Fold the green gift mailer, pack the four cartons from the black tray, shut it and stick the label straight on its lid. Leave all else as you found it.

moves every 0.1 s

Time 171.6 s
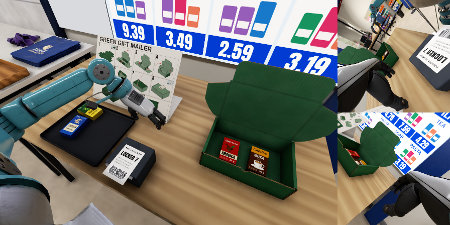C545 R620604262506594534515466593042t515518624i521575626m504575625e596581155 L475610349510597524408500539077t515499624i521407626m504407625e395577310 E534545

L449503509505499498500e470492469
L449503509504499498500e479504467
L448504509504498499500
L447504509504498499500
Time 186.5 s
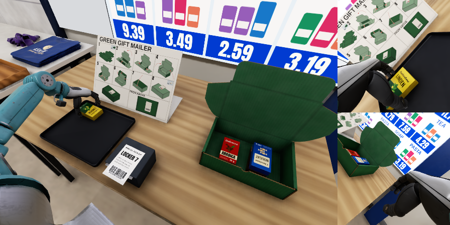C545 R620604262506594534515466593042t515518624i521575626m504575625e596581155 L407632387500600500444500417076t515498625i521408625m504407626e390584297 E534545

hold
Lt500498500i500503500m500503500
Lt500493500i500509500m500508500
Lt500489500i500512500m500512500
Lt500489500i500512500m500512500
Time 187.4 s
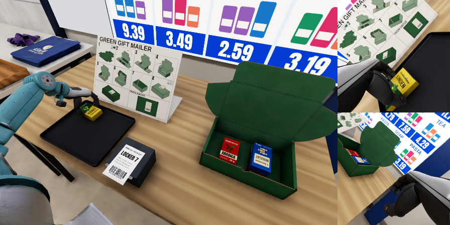C545 R620604262506594534515466593042t515518624i521575626m504575625e596581155 L407632387500600500444500417056t515491625i521419625m504421626e390584297 E534545

Lt501488499i499508499m500502499
Li500506499
Lt500488499i500508499m500505499
hold
Lt500489499i500508500
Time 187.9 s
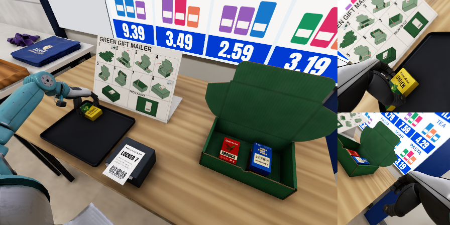C545 R620604262506594534515466593042t515518624i521575626m504575625e596581155 L407632387500600500444500417053t515489624i521421625m504421625e390584297 E534545

L500497500
L500484500
L501469499
L510464496500503500500
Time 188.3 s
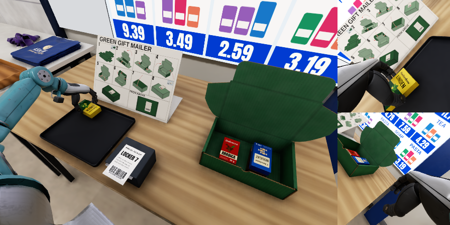C545 R620604262506594534515466593042t515518624i521575626m504575625e596581155 L407625386500600500444500417053t515489624i521421626m504421625e388581297 E534545

L522468492500506500500
L535480488500510500500
L545490484500513500500
L550495482499515500500
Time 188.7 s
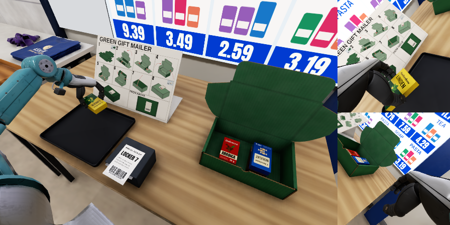C545 R620604262506594534515466593042t515518624i521575626m504575625e596581155 L421616381500600500433500426053t515489624i521421626m504421625e387580297 E534545

L551496482499515500500
L551496482500515499500
L550496482500515499500
L550495482500514499500
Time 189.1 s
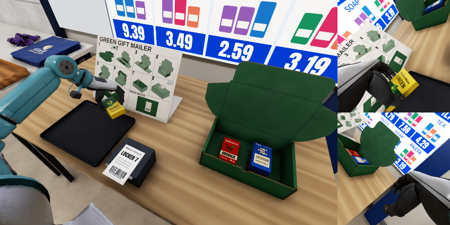C545 R620604262506594534515466593042t515518624i521575626m504575625e596581155 L443614373499600500418500443053t515489624i521421626m504421625e389580300 E534545

L550495483500514499500
L550496483500515499500
L550496482500515499500
L551496482500514499500
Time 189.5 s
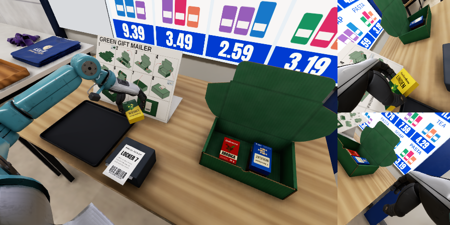C545 R620604262506594534515466593042t515518624i521575626m504575625e596581155 L465612366500600500408500462053t515489624i521421626m504421625e394579308 E534545

L551495482500514499500
L550495483500515500500
L550496483500515500500
L551496482499514499500
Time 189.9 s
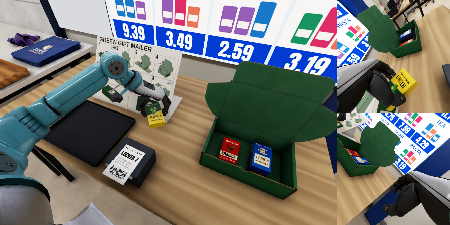C545 R620604262506594534515466593042t515518624i521575626m504575625e596581155 L487610358499600500401499483053t515489624i521421626m504421625e408583316 E534545

L550495482500514499500
L550495482500515499500
L550496482500514500500
L551496482500514500500
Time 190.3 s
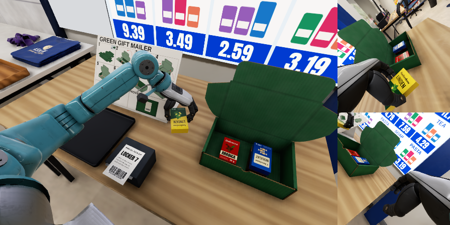C545 R620604262506594534515466593042t515518624i521575626m504575625e596581155 L508608350500600500400500504053t515489624i521421626m504421625e426587323 E534545

L550495482500514499500
L550495483500515499500
L550496482500515500500
L550496482500514500500
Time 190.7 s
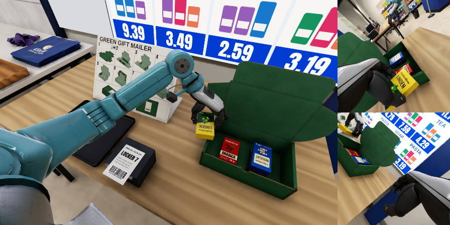C545 R620604262506594534515466593042t515518624i521575626m504575625e596581155 L530607342500600500404500526053t515489624i521421626m504421625e448586326 E534545

L549497482500514499500
L543506484500512499500
L535518488500510499500
L520531494t502489499
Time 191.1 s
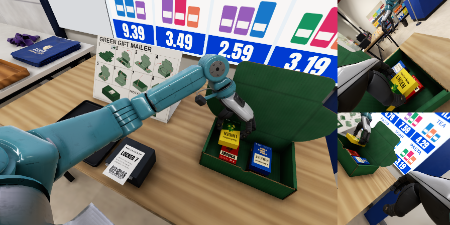C545 R620604262506594534515466593042t515518624i521575626m504575625e596581155 L549610335500600500410500544053t515489624i521421626m504421625e466583325 E534545

L506538498
L499533500501500500500
L499523500
L500516500500500500500
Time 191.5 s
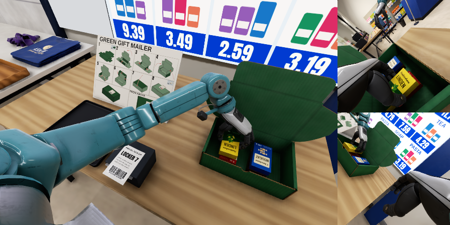C545 R620604262506594534515466593042t515518624i521575626m504575625e596581155 L551623335500600500411500545053t516489624i521421626m504422625e467588321 E534545

L500513500
L500507500
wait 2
Lt500491500i499505500m500502500
L500499500t500497500i500502500m500501500
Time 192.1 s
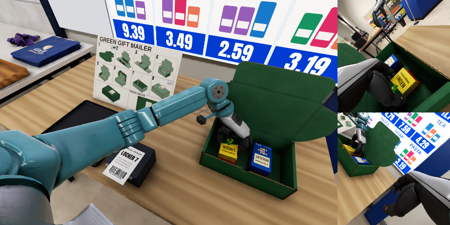C545 R620604262506594534515466593042t515518624i521575626m504575625e596581155 L551626335500600500411500545053t516489624i521421626m504422625e466589321 E534545

Lt500501500i500499500m500499500
Lt500501500i500499500m500499500
Lt500502500i500498500m500498500
Lt500502500i500498500m500497500
Lt500505500i500493500m500493500
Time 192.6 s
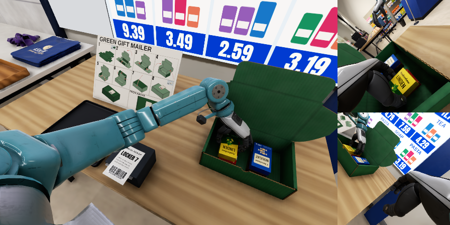C545 R620604262506594534515466593042t515518624i521575626m504575625e596581155 L551626335500600500411500545058t516492624i521418626m504419626e467589321 E534545

Lt500503500i500494500
Lt500501500
R501499501500501501500t500501500i500498500m500499500 L500490500t500493500i500506500m500507500
R502498502500503504500t500505499i500496499m500498499 L500468500t500487500i500510500m500512500
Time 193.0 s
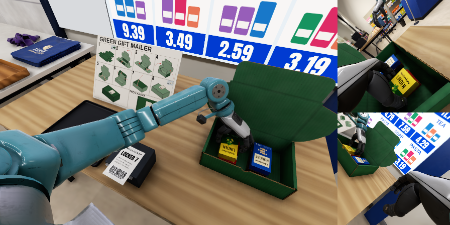C545 R620603262505594534516466593041t515518624i521574626m504575625e597581155 L551625335500600500411500545064t516493624i521414626m504415626e467588321 E534545

R504498503501504506500t500501500i500499500m500499500 L497453501499498499500t499488500i500510500m500511500
R504497503501505507500i500501500 L493453503497494499500t499496500i500504500
R504497503501505507500 L488465506495490498500t500497500i500504500
R504497503501505507500 L483481508494487497500t500501500
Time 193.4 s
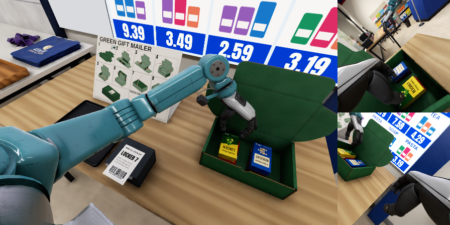C545 R621602264499594535526467591039t515520624i521574625m504574625e597582157 L548606336502600496407503537044t515483625i521423626m504426626e464584325 E534545

R504497503501505507500 L480493510493484497500t500496499i500505499m500502499
R504497503501505507500 L479498510492483496500t500500499i500502500m500500499
R504497503501505507500 L479499509492483496500t500498500
R504498503501505507500 L479499509492483496500i500499500m500499500
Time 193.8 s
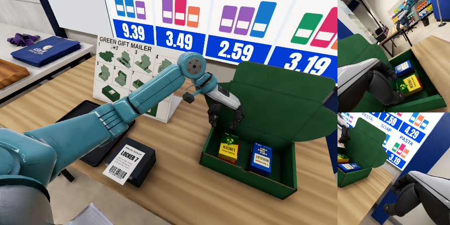C545 R623601265491593537536469588039t515519624i521574625m504574625e598583159 L539604340510599487401512513040t515482624i521427626m504426625e452588324 E534545

R504497503501505507500 L480499510492484496500
R504498503500505507500 L480500510492484496500m500500501
R504498503500505506500 L479499509492483497500
R504497503501505506500 L479499509492483497500
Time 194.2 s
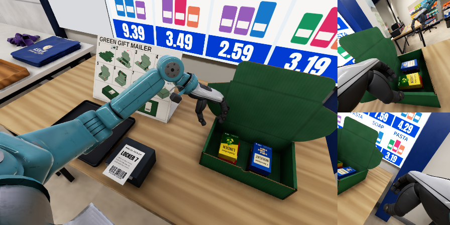C545 R624600266485591538545472585039t515519624i521574625m504574625e599583161 L531603343520596479402517486040t515481624i521426625m504426625e441592321 E534545

R504497503501505507500 L479499509492483496500
R504498503501505507500 L479500509493483496500
R504498503501505507500 L479500509493484497500
R504497503501505507500 L480499509492484497500
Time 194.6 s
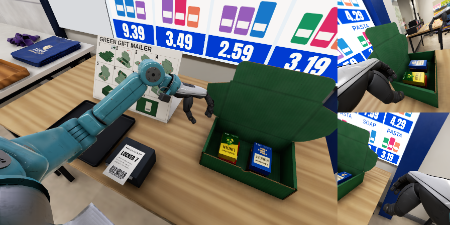C545 R626599268478589541554476581039t515519624i521574625m504574625e600584163 L522603347531592475410519460040t515481624i521426625m504426626e431595317 E534545

R504497503501505507500 L479499509492483496500
R504497503501505507500 L479499508492483496500
R504498503500505506500 L479500508492483497500
R504498503500505506500 L480500509493483497500e486507485
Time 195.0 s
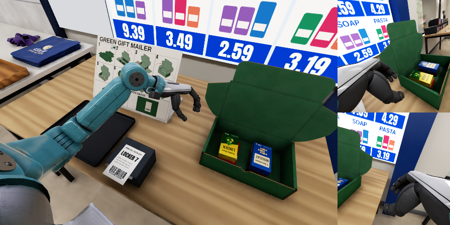C545 R627598269472586544562481576039t515519624i521574625m504574625e601584165 L514602351543586473425517436040t515481624i521426625m504426626e422598312 E534545

R503498502501504506500 L484500507494487497500
L492500503497494498500
hold
L500500500
hold
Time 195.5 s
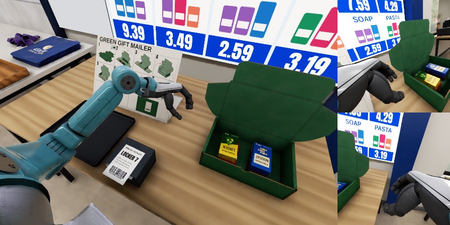C545 R628597270469584546566484573039t515519624i521574625m504574625e601585166 L509602353549584474434516427040t515481624i521426625m504426626e419599308 E534545

R500497500 L500497500
R500491500e501490499 L500490500e494486503
R500482500e500480498 L500482499e491474503
R500475499e500474498 L499475499e492468502
